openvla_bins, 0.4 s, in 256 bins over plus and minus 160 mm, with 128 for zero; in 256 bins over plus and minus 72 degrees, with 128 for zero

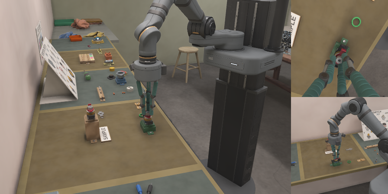R 9 54 1083, 1 91 41, 12 -40 91, 18. Base. Camera 562, 0 -92 -40

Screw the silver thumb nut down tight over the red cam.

128 128 128 128 147 136 17 128 128 128
